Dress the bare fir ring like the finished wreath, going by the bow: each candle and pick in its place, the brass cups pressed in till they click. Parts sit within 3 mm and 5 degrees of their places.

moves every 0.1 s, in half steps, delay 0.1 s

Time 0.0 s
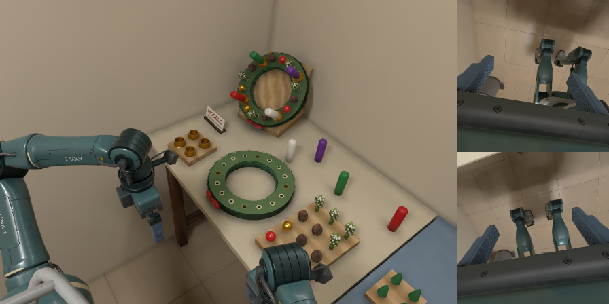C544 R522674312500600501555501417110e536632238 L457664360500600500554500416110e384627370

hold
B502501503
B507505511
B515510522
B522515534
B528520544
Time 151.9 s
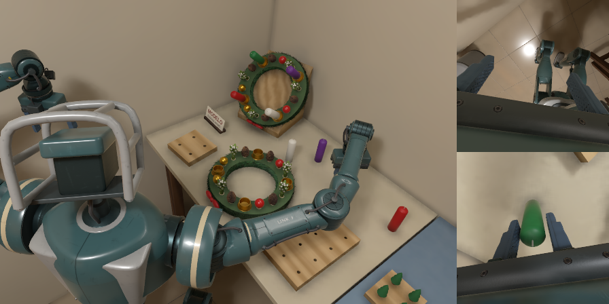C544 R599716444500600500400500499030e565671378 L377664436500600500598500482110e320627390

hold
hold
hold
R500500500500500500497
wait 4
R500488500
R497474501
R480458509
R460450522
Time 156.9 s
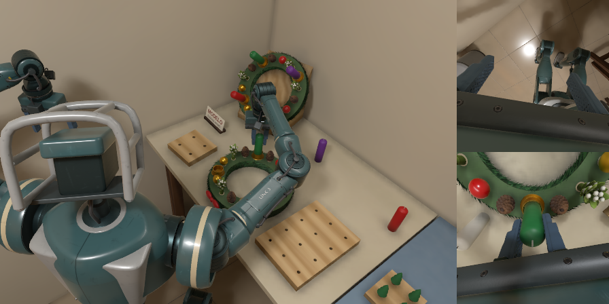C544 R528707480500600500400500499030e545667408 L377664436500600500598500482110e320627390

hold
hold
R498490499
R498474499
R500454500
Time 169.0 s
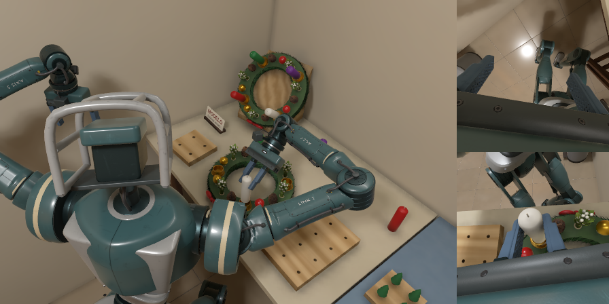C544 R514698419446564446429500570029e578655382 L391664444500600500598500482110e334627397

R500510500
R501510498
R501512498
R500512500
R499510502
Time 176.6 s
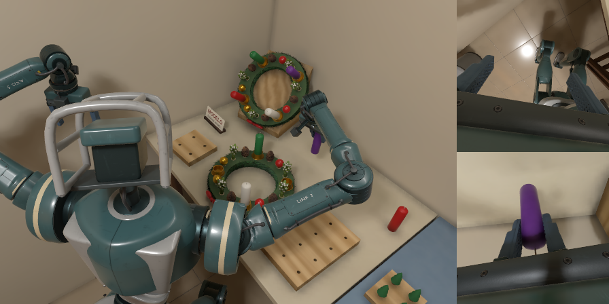C544 R577693472531590532428500570029e577652381 L391664444500600500598500482110e334627397

R435472428e510496454
R432480424
R431488423
R434504425
R440520431
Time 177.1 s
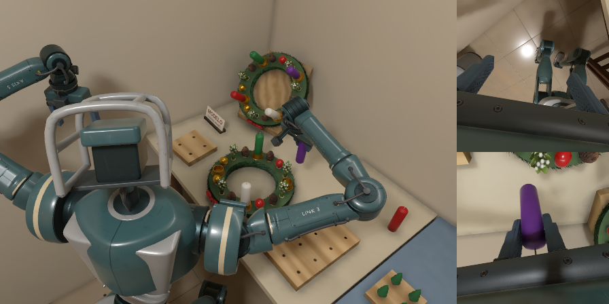C544 R560688452531590532428500570029e580654370 L391664444500600500598500482110e334627397

R456540450
R472554470
R485552486
R494538494
R498518499
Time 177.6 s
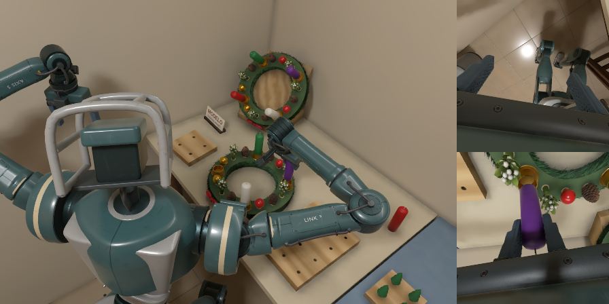C544 R553700444531590532428500570029e581659367 L391664444500600500598500482110e334627397

R500506500
hold
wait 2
R502504501e497492501
R501508503
R501508503
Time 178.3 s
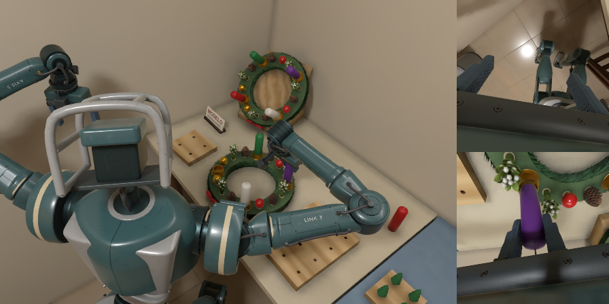C544 R553701444530590531428500570029e581658367 L391664444500600500598500482110e334627397

R500510500
R500510500
R500510500
R500510500
R500510500
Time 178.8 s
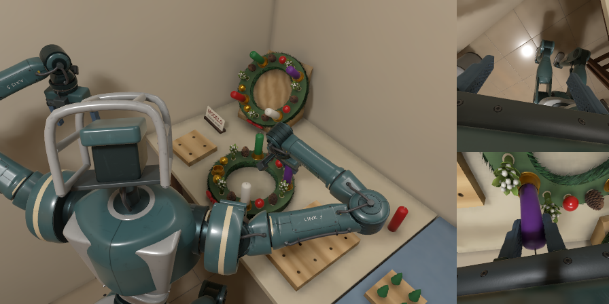C544 R553704444530590531428500570029e581659367 L391664444500600500598500482110e334627397

R500508500
R500508500
R500510500
R500508500
R500504500
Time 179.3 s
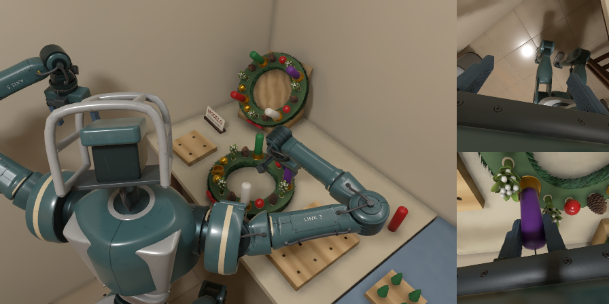C544 R553706444530590531428500570029e582660367 L391664444500600500598500482110e334627397

hold
hold
R500500500500500500509
hold
hold
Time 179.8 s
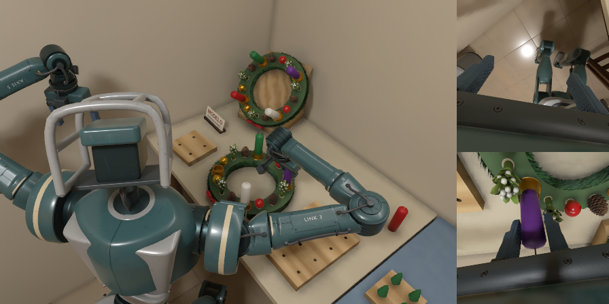C544 R553707444530590531428500570038e582660367 L391664444500600500598500482110e334627397

hold
R500498500
R500492500
R500480500
R500466500
R500454500
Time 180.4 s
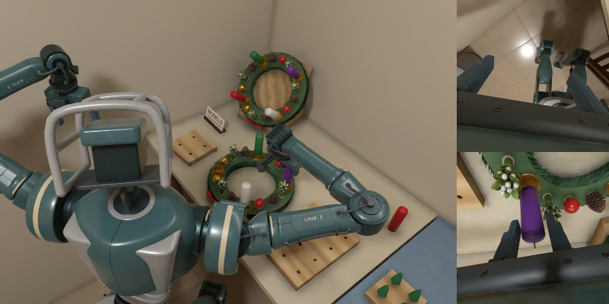C544 R553702444530590531428500570038e581659367 L391664444500600500598500482110e334627397

R499446502
R503446499
R519450493499504502500
R539462484496510502500
R563478471496516502500
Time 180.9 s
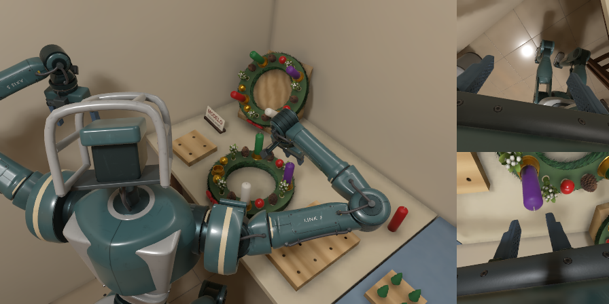C544 R557689443531591529431500572038e581657366 L391664444500600500598500482110e334627397

R583490463498520503500
R592500459497522505500
R592506459495524504512
R592508459495526504500
R592506459497528505500
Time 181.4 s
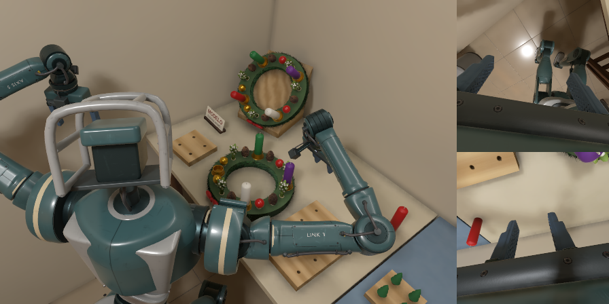C544 R581689432532593520448500585050e583668355 L391664444500600500598500482110e334627397

R593506458496530507500
R591506458496530507500
R591506458497530505500
R590506460497528505500
R592506459497528505500
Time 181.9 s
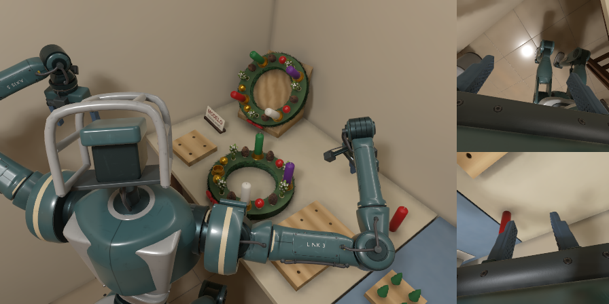C544 R606690421529595508473500596050e583673350 L391664444500600500598500482110e334627397

R592508459498526506500
R591510461500526504500
R587510463500524504500
R577516468498518503500
R562524473499514502500
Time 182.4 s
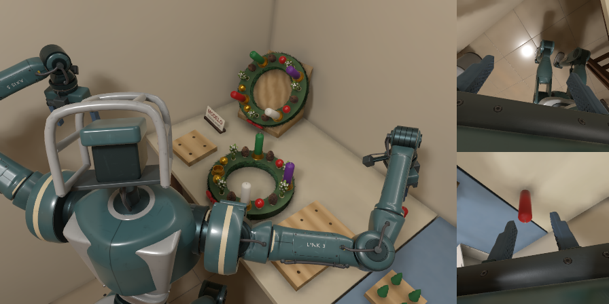C544 R630693410525597501495500600050e583672351 L391664444500600500598500482110e334627397

R539526484500508500500
R518524495
R506514499
hold
hold
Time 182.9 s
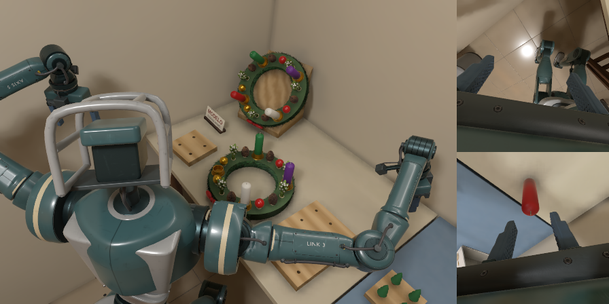C544 R636698408524597500498500600050e583673350 L391664444500600500598500482110e334627397

hold
hold
R504526500500502500500
R507552497
R505574496
R501576498
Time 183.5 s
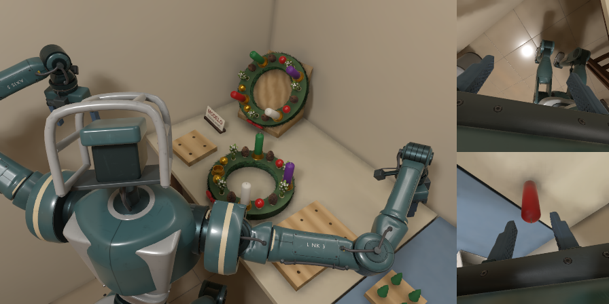C544 R637708408524597500499501600050e582675348 L391664444500600500598500482110e334627397

R500556500
R500528500
hold
R500502500
R500500500500500500477
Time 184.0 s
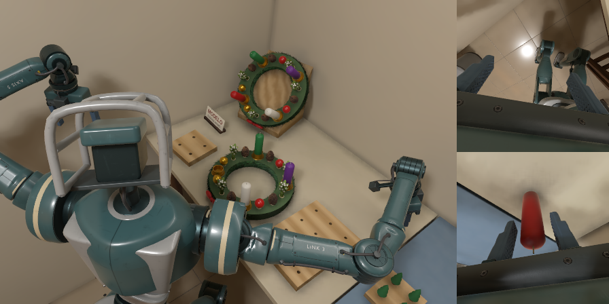C544 R637716408524597500499500600050e582676346 L391664444500600500598500482110e334627397

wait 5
R500500500500500500497
hold
hold
hold
hold
R500488500
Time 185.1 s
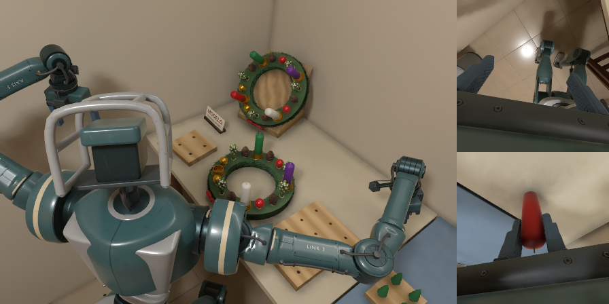C544 R637716408524597500499500600029e582676346 L391664444500600500598500482110e334627397

R497474501500498500500
R477460502500496500500
R455452504500492500500
R430458503500486500500
R410466504500482500500
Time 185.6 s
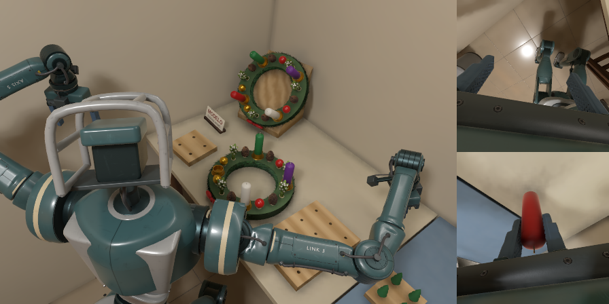C544 R630707408525597501495500600029e582678344 L391664444500600500598500482110e334627397

R402474504500480500500e492526479
R399476507500478500500
R395478509501476503500
R394480511499476502500
R396480514499474502500
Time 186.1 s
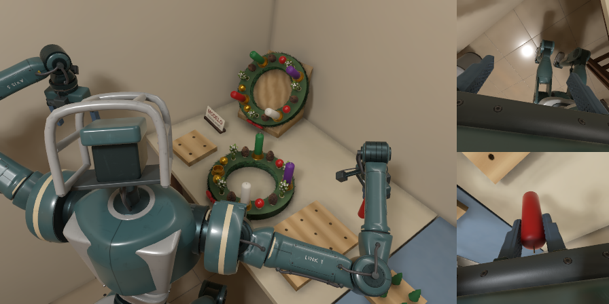C544 R602700410524597506475500597029e580681340 L391664444500600500598500482110e334627397

R398478515499472502500
R396478519501472503500
R396478522501472503500
R398478525499470502500
R396478529499470502500
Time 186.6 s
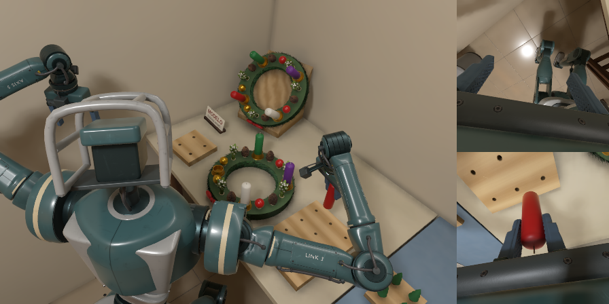C544 R575694414522597512451500587029e582676345 L391664444500600500598500482110e334627397

R399478533499470502500
R398478537502470501500
R400478541502470501500e498438563
R404478543499470502500
R403478548499470502500
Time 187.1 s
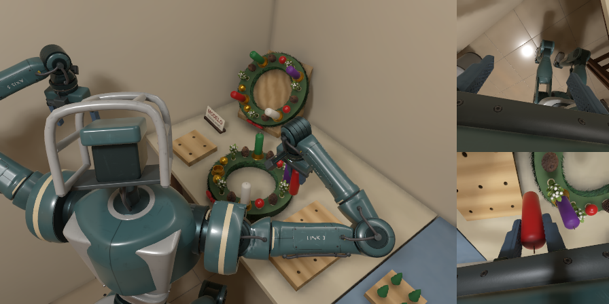C544 R548688423518597518429501570029e582661361 L391664444500600500598500482110e334627397

R404480550501472503500
R405482553501472503500
R405484556501472503500
R406488559502474501500
R407494560500476500500e450452582
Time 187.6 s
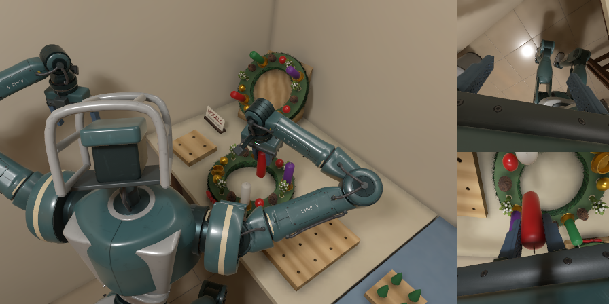C544 R523684437512597521413500549029e574645384 L391664444500600500598500482110e334627397

R409502561500476500500e446458577
R413510563501476503500e444474576
R416524561501478503500e447486573
R424540556502482501500
R445554541502488501500
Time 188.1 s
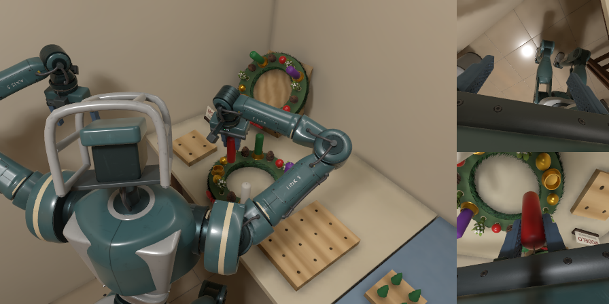C544 R499687453508597523404500530029e559639404 L391664444500600500598500482110e334627397

R466562528502492501500
R484554514
R495536504
R499518502500500500500
R500506500
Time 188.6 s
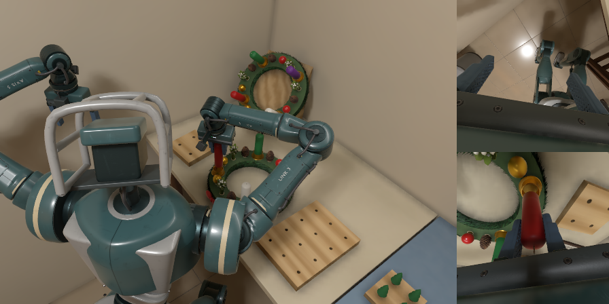C544 R493700457506597524403500525029e556643410 L391664444500600500598500482110e334627397

hold
hold
R500500500
R498504499
R497508498
R499510497
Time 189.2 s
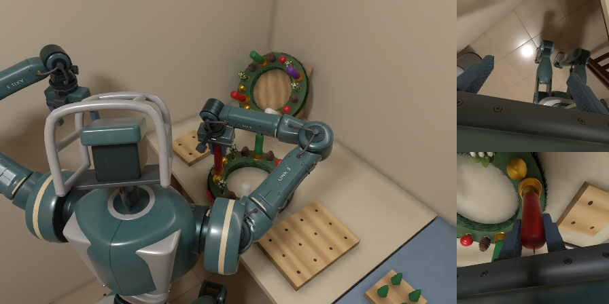C544 R492701457506597524403500525029e556643410 L391664444500600500598500482110e334627398

R500510500
R500510500
R500510500
R500512500
R500512500
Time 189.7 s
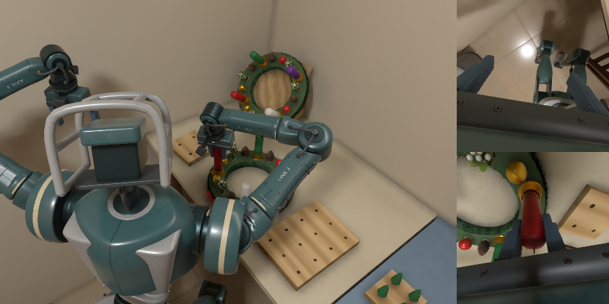C544 R492704457506597524403500525029e556645411 L391664444500600500598500482110e334627398

R500512500
R500510500
R500510500
R500510500
R500506500
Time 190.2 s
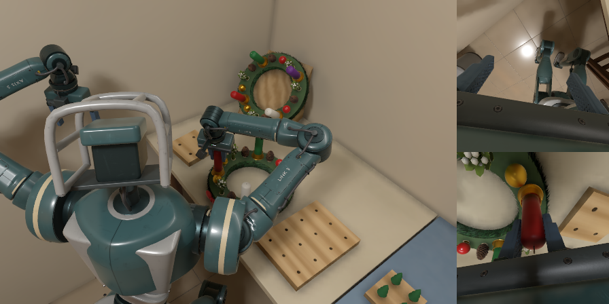C544 R492707457506597524403500525029e557646411 L391664444500600500598500482110e334627397

hold
hold
R500500500500500500509
hold
hold
hold
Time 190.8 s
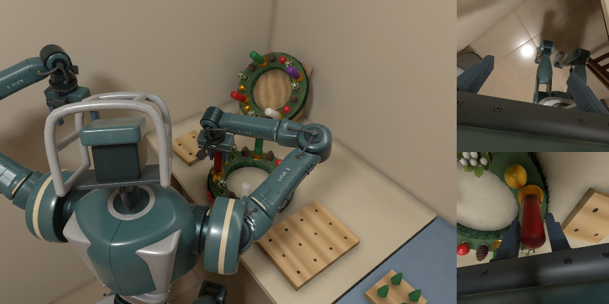C544 R492707457506597524403500525038e557646411 L391664444500600500598500482110e334627397

R500490500
R500474500
R500450500
R500430500e494466484
R492424490499500502500
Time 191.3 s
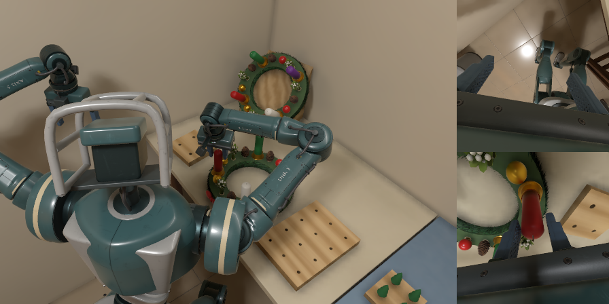C544 R492700457506597524403500525038e556642409 L391664444500600500598500482110e334627398

R479436473496500502500
R464452453492500502500
R449466434489500502500
R439474421486500503540
R438480415485500502540
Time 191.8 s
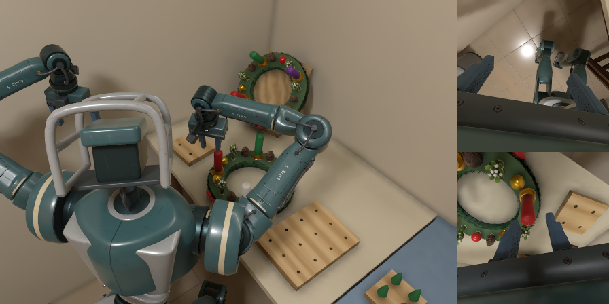C544 R483685445504598518403500525039e551634409 L391664444500600500598500482110e334627397

R436484414483500504540
R436484414484500506540e461470506
R441484422485500505538e460470503
R445486430488500504500
R459490445491500504500
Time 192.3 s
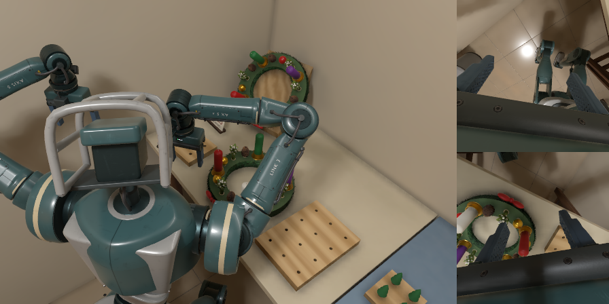C544 R467681423501600504403500525084e540626410 L391664444500600500598500482110e334627397

R470492462493500503500
R483496478
hold
hold
hold
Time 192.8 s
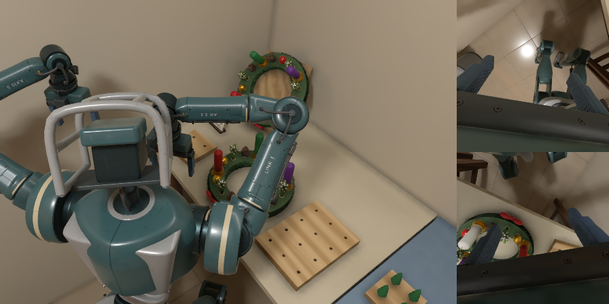C544 R461679415500600500403500525100e537624410 L391664444500600500598500482110e334627397

hold
hold
hold
hold
hold
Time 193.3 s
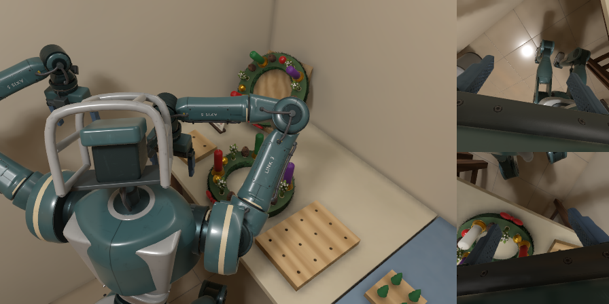C544 R461679416500600500403500525100e537624411 L391664444500600500598500482110e334627397

hold
hold
hold
hold
hold
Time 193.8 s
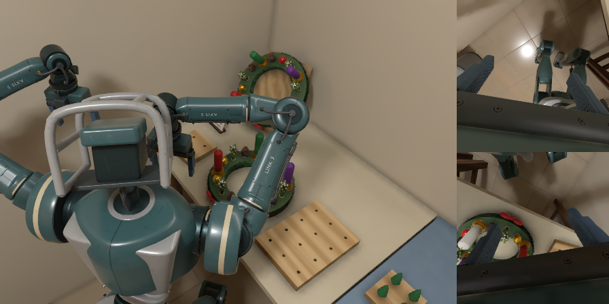C544 R461679416500600500403500525100e537624411 L391664444500600500598500482110e334627397

done
